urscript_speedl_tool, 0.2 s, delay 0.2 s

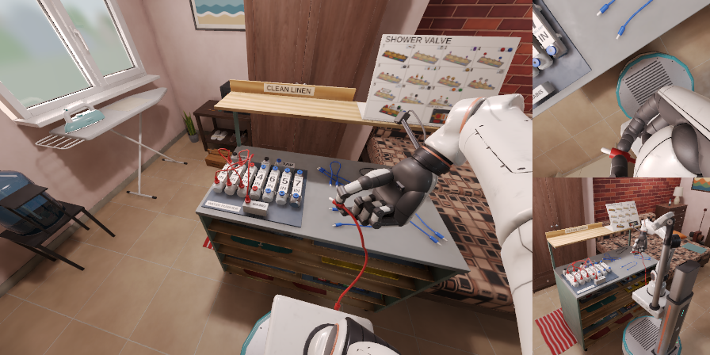R 175 360 274, -92 36 -12, 37 93 1, 0, tips 26 52 154, 26 79 156, 9 64 89, -14 61 80, -31 59 72. Base. Head 14 43. Camera 1541, 0 69 73, 100 0 0

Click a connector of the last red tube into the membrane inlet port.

speedl(in_tool([-0.028, 0.022, 0.115, 0.20, 0.31, 1.03]), a=5)
rq_move(255)
set_thumb([0.000, 0.000, 0.000])
set_index([0.000, 0.000, 0.000])
set_middle([0.000, 0.000, 0.000])
set_ring([0.000, 0.000, 0.000])
set_little([0.000, 0.000, 0.000])
set_base([0.000, 0.000, 0.00])
set_head([0.00, 0.00])
